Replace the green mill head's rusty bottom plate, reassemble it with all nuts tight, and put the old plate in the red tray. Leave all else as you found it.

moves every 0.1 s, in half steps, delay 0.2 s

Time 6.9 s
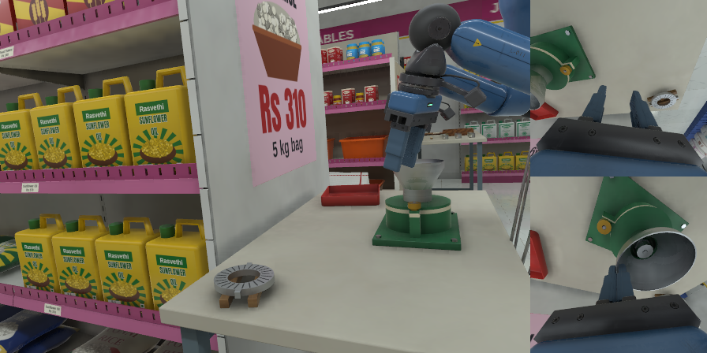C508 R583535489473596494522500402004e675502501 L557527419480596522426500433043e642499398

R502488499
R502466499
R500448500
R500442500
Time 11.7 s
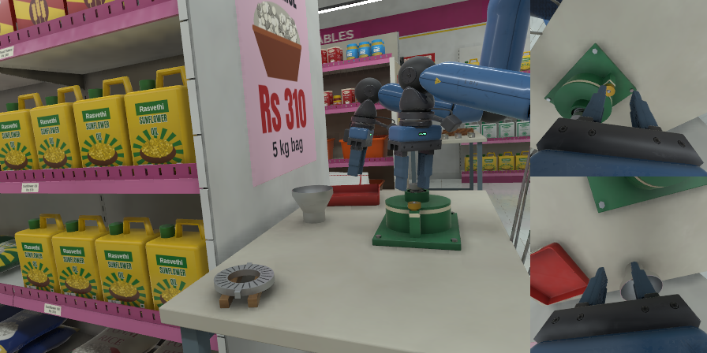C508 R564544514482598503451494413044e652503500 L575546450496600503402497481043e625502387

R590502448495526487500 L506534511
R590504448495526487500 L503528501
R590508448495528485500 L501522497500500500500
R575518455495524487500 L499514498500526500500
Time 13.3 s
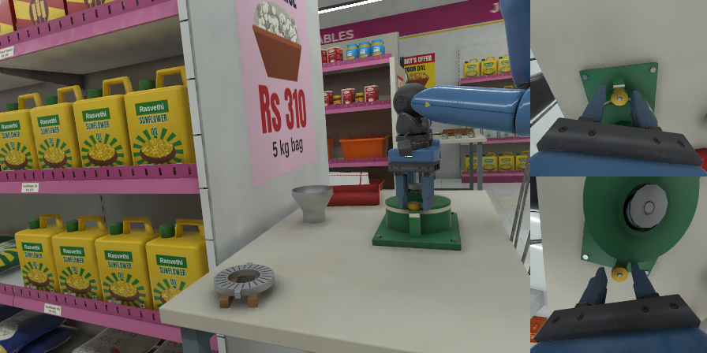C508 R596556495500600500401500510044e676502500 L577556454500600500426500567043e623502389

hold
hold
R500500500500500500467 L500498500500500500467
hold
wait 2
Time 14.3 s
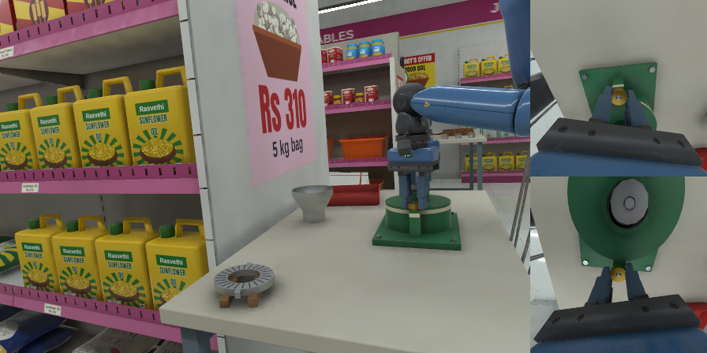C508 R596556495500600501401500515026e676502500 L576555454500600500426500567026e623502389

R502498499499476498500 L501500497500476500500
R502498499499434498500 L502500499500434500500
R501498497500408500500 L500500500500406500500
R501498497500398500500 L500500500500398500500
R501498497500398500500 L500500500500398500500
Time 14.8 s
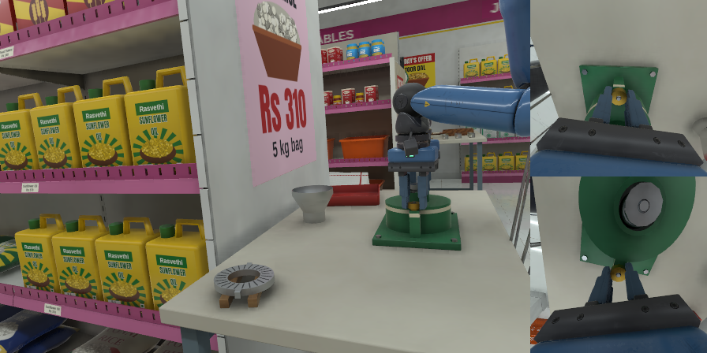C508 R596556495500600500404500473025e676502500 L576555454500600500405500530026e623502389

R501498497500398500500 L499500498500398500500
R501498497500396500500 L499500498500398500500
R501498497500396500500 L499500498500398500500
R501498497500398500500 L499500498500398500500
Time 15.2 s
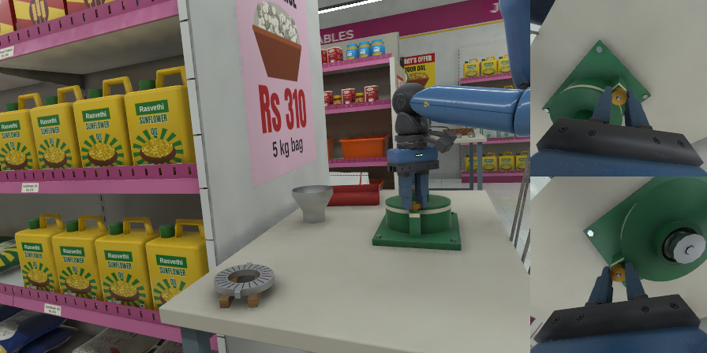C508 R596556495500600500442500418025e676502500 L576555454500600500407500463026e623502389

R501498497500398500500 L499500498500398500500
R502498499500398500500 L499500498500396500500
R502498499500396500500 L499500498500396500500
R502498499502396499500 L499500498500398500500
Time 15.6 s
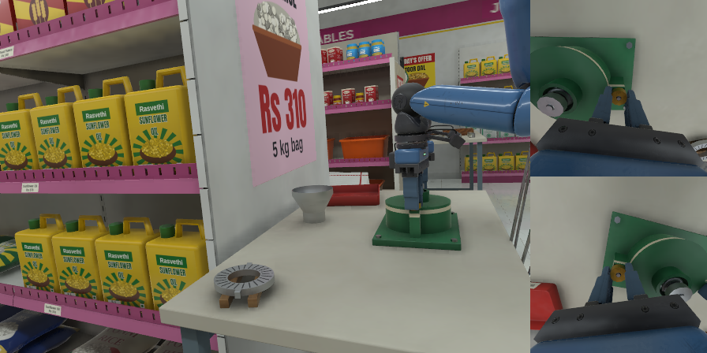C508 R596555495500600500517500401025e676502500 L576555454500600500460500408026e623502389

R502498499502398499500 L499500498500398500500
R502498499502398499500 L501500497500398500500
R502498499502398499500 L501500497500398500500
R502498499502398499500 L501500497500398500500
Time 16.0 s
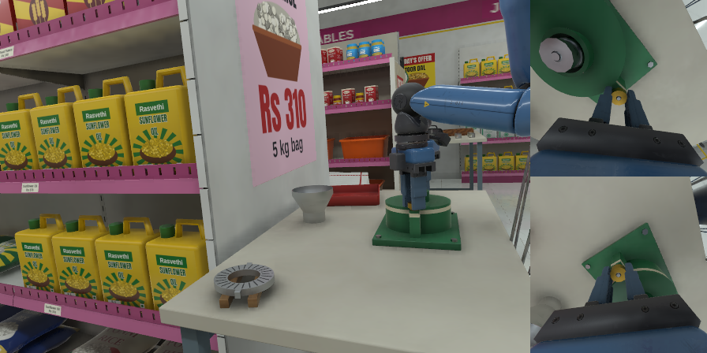C508 R596555495500600500582500442025e676502500 L576555454500600500537500407026e623502389

R502498499502398499500 L501500497498398501500
R502498499502398499500 L501500497498398501500
R502498499500398500500 L501500497500398500500
R502498499500398500500 L501500497500398500500
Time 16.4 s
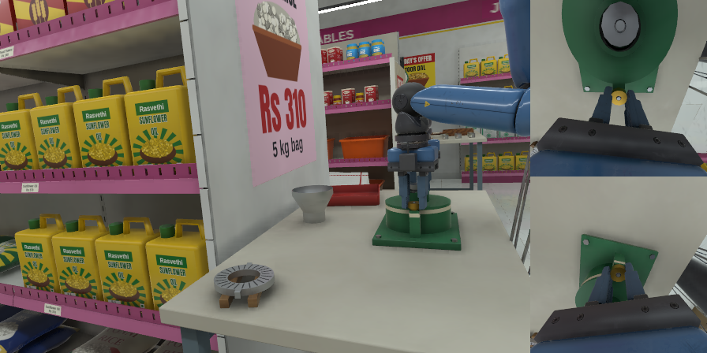C508 R596555495500600500599500517025e676502500 L576555453500600500591500459025e623502389

R502498499500398500500 L501500497500398500500
R500498500500420500500 L502500499500420500500
R500498500500462500500 L502500499500462500500
hold
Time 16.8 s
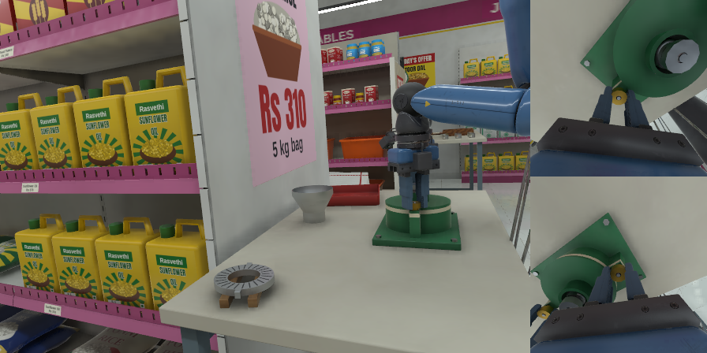C508 R596555495500600500560500580025e676502500 L576555453500600500594500533025e623502389

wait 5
R499496498
hold
hold
R499496498500500500512 L501500497500500500512
hold
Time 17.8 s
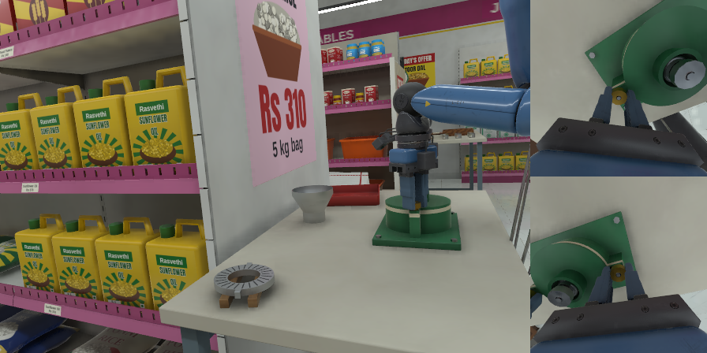C508 R596555495500600500552500585025e676502500 L576555453500600500591500542025e623502388

hold
hold
L500500500
hold
R501502502500524500500 L498500501500524500500
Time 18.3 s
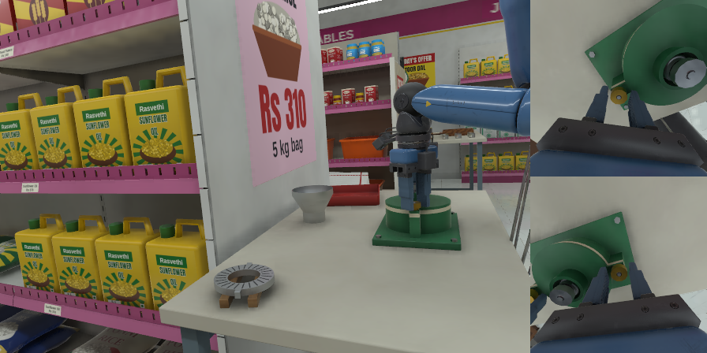C508 R596555495500600500552500585037e675502500 L577555453500600500591500542037e623502388

R501502502500570500500 L498500501500570500500
R500500500500600500500 L501498502500600500500
R500500500500608500500 L501498502500608500500
R500500500500608500500 L500500500500610500500
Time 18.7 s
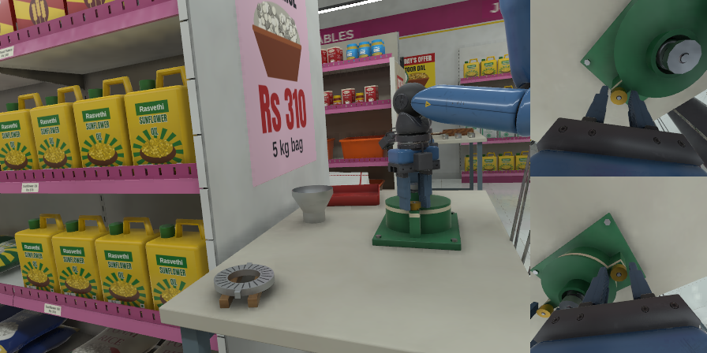C508 R596555495500600500584500554037e676502500 L576555453500600500600500498037e623502388

R502500499500608500500 L499500498500608500500
R502498499500610500500 L500500500500608500500
R500498500500610500500 L500500500500610500500
R500500500500610500500 L500500500500610500500
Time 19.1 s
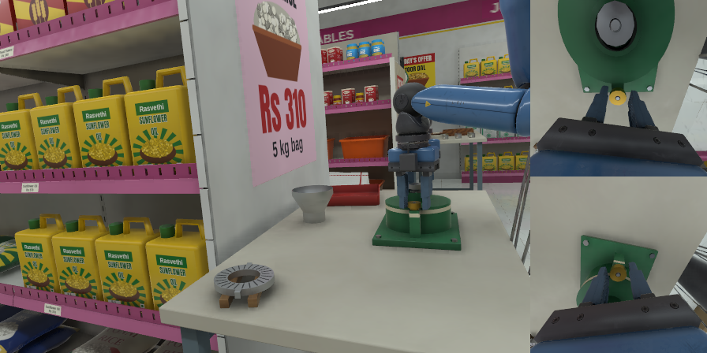C508 R596555495500600500596500474037e676502500 L576555453500600500566500425037e623502389

R500500500500610500500 L500498500500610500500
R500500500500608500500 L500498500500608500500
R500500500500608500500 L500500500500608500500
R500500500500610500500 L500500500500610500500
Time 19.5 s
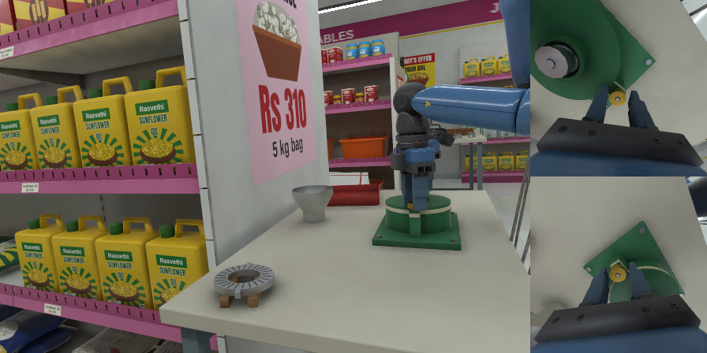C508 R596555495500600500536500407037e676502500 L576555453500600500478500402037e623502388

R500498500500610500500 L500500500500610500500
R500498500500610500500 L500500500500610500500
R500500500500610500500 L500500500500610500500
R500500500501608502500 L501500502498608501500
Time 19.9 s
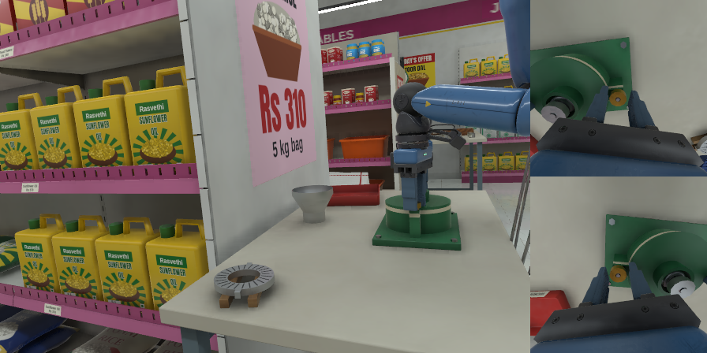C508 R596555495500600500454501411037e675502500 L576555453500600500413500451037e623502388

R500500500501608502500 L501498502498608501500
R500500500498610501500 L500498500500610500500
R500500500498610501500 L500500500500610500500
R500500500500610500500 L500500500500610500500
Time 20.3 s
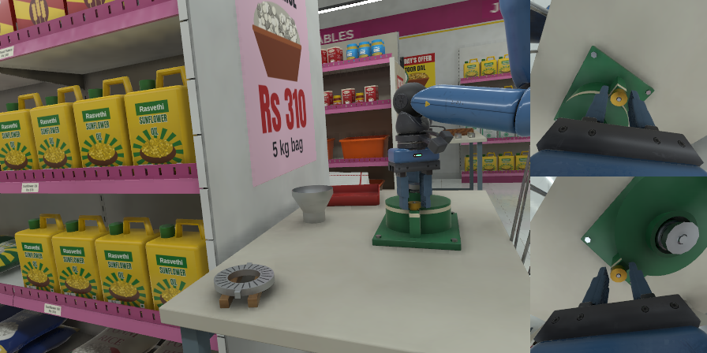C508 R596555495500600500406500465037e676502500 L576555453500600500402500522037e623502389

R500500500500608500500 L500500500500608500500
R500498500500608500500 L500500500500608500500
R500498500500610500500 L500500500500610500500
R500500500500610500500 L500498500500610500500
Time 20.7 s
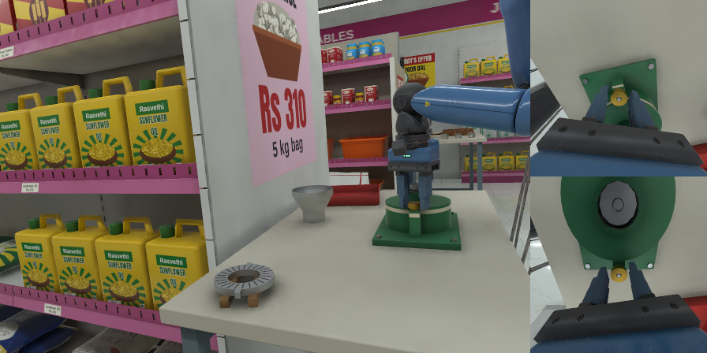C508 R596555495500600500411500546037e675502500 L576555453500600500451500587037e623502389

R500500500500608500500 L500498500500610500500
R500500500500584500500 L500500500500584500500
R500500500500540500500 L500500500500538500500
L500500500500510500500
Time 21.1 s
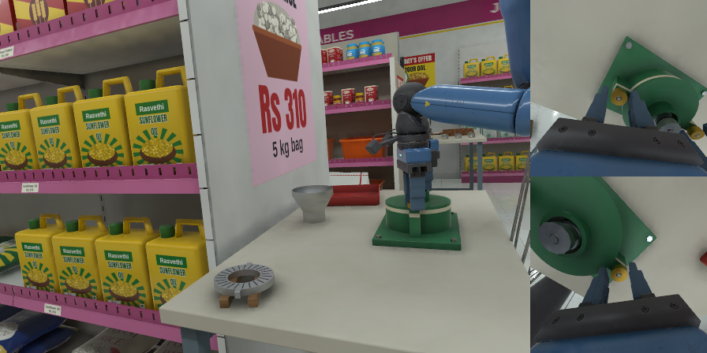C508 R596555495500600500467500594037e675502500 L576555453500600500525500597037e623502389

hold
hold
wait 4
R500500500500500500477 L500500500500500500477
hold
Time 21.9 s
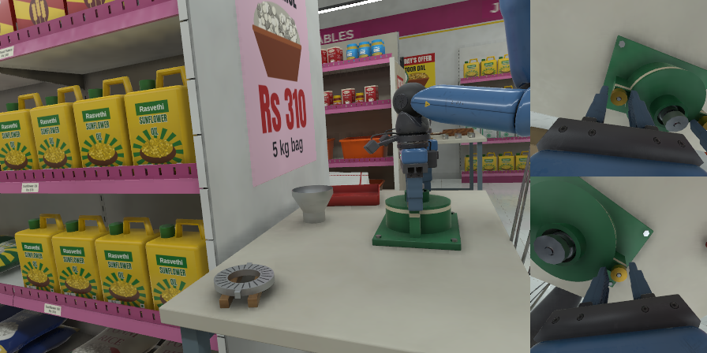C508 R596555495500600500471500596037e675502500 L576555453500600500529500596037e623502389

hold
hold
hold
hold
R502500499500476500500 L500498500500474500500
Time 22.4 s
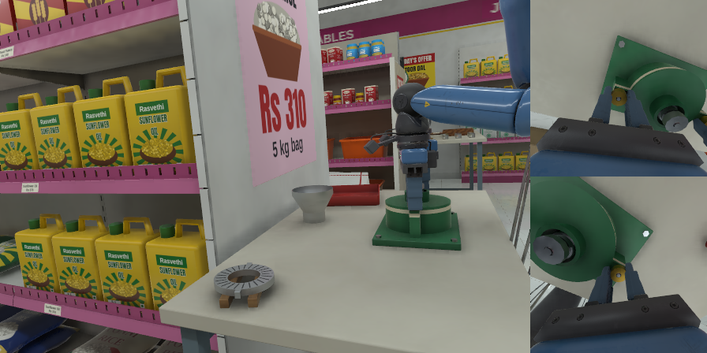C508 R596555495500600500471500596025e675502500 L576555454500600500529500596026e623502389

R502500499500432500500 L500498500500430500500
R502500499500400500500 L500498500500400500500
R502500499500392500500 L500498500500392500500
R502500499500392500500 L500498500500392500500
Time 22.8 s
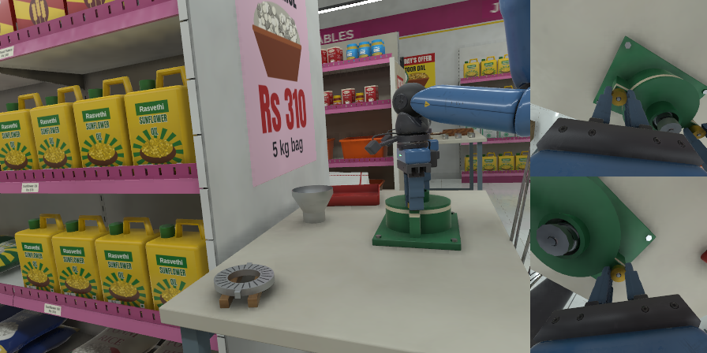C508 R596555495500600500440500580025e675502500 L576555454500600500494500600025e623502389

R502500499500390500500 L500498500500390500500
R502500499500390500500 L500498500500390500500
R500500500500390500500 L500498500500390500500
R500500500500390500500 L500498500500390500500
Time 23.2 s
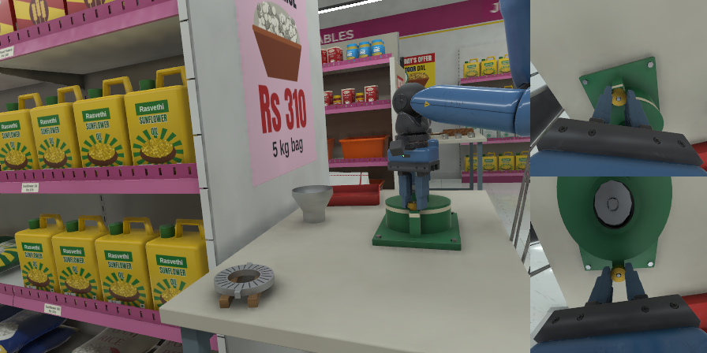C508 R596555495500600500400500510025e675502500 L576555454500600500422500563025e623502389

R502500499500390500500 L500498500500392500500
R502500499500390500500 L500498500500392500500
R502500499500392500500 L500498500500390500500
R502500499500392500500 L500498500500390500500
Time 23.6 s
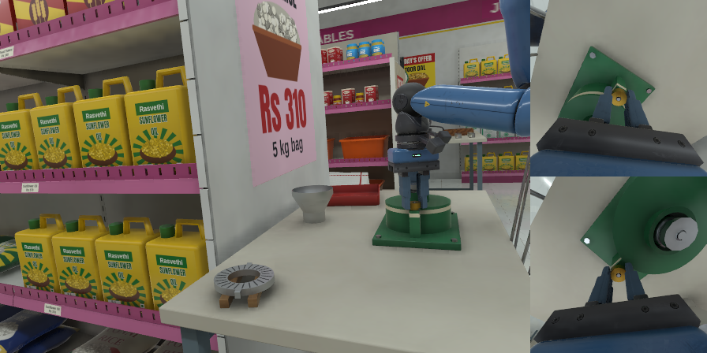C508 R596555495500600500434500425025e676502500 L576555454500600500403500475025e623502389

R502500499500390500500 L500498500500390500500
R502500499500390500500 L500498500500390500500
R502500499500390500500 L500498500500390500500
R500500500500390500500 L500498500500390500500
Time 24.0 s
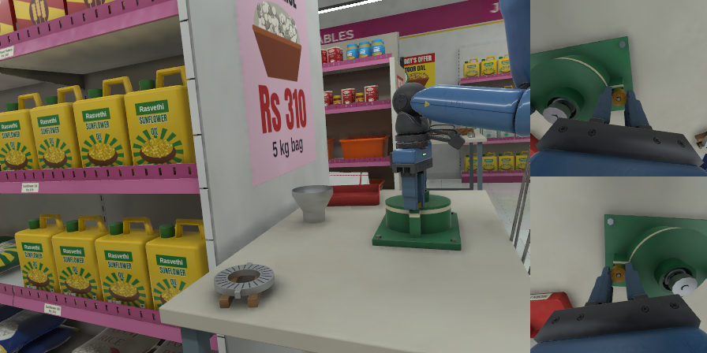C508 R596555495500600500501500400025e676502500 L576555454500600500446500416025e623502389

R500500500500390500500 L500498500500392500500
R500500500500392500500 L500498500500392500500
R500500500500392500500 L500498500500390500500
R500500500500390500500 L500498500500390500500
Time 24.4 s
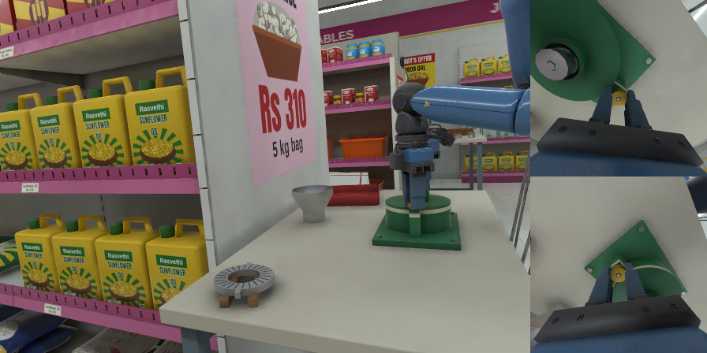C508 R596555495500600500575500434025e676502500 L576555454500600500525500403025e623502389

R500500500500390500500 L500498500500390500500
R500500500500390500500 L500498500500390500500
R500500500500390500500 L502498499500392500500
R500500500500390500500 L502498499500390500500
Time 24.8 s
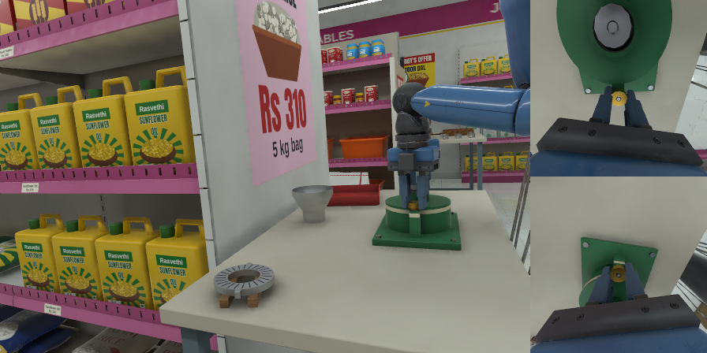C508 R596555495500600500599500511025e675502500 L576555454500600500589500455025e623502389

R500500500500392500500 L502498499500390500500
R500500500500416500500 L502498499500416500500
R500500500500460500500 L502498499500460500500
hold
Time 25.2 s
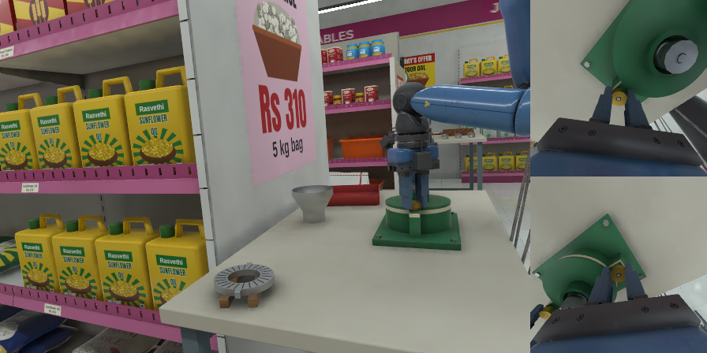C508 R596555495500600500561500579025e675502500 L576555454500600500594500533025e623502389

hold
R500500500500500500512 L502498499500502500512
hold
hold
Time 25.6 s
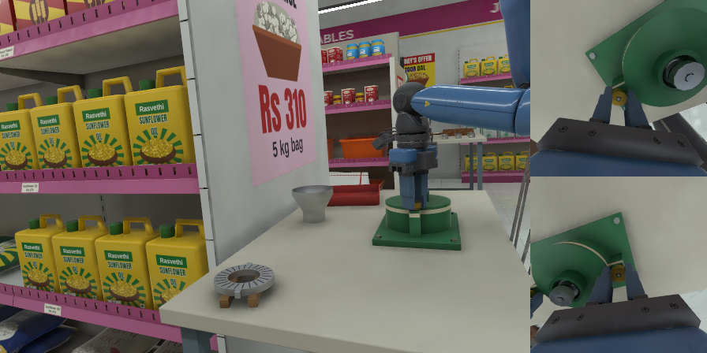C508 R596555495500600500552500585025e675502500 L576555454500600500590500543025e623502389

hold
L500500500
hold
R500500500500508500500 L498500501500508500500
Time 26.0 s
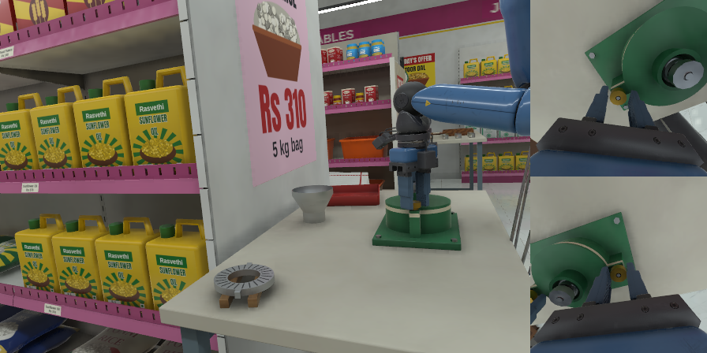C508 R596555495500600500552500585037e675502500 L577555453500600500591500542037e623502389

R502500499500546500500 L500500500500546500500
R502500499500588500500 L500500500500586500500
R500498500500606500500 L500500500500606500500
R500498500500608500500 L500500500500610500500
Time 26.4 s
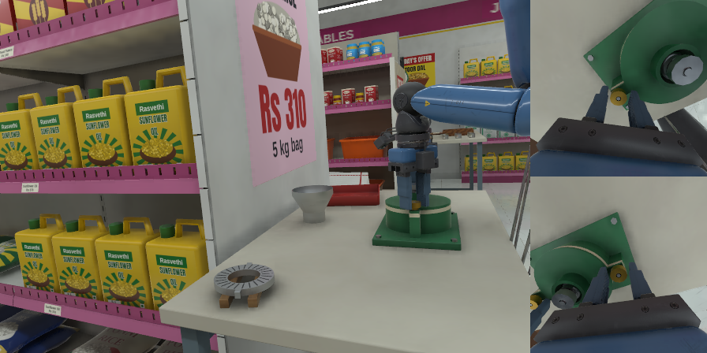C508 R596555495500600500572500570037e675502500 L576555454500600500598500519037e623502389

R500500500500608500500 L500500500500610500500
R500500500500610500500 L500500500500608500500
R500500500500610500500 L500498500500608500500
R500500500500608500500 L500498500500610500500
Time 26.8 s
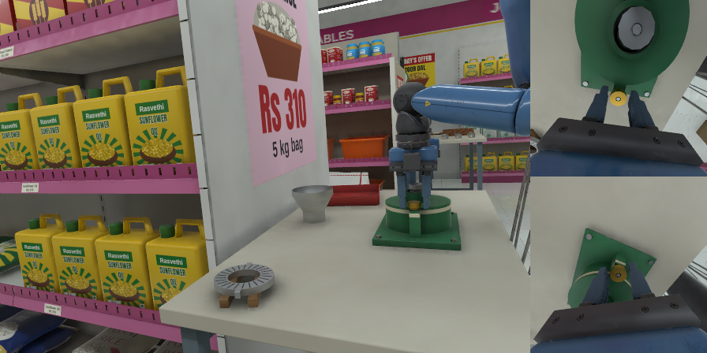C508 R596555495500600500600500494037e676502500 L576555454500600500580500440037e623502389

R500500500500608500500 L500500500500610500500
R502500499500610500500 L500500500500608500500
R502500499500610500500 L500500500498608501500
R500500500500610500500 L500500500498610501500
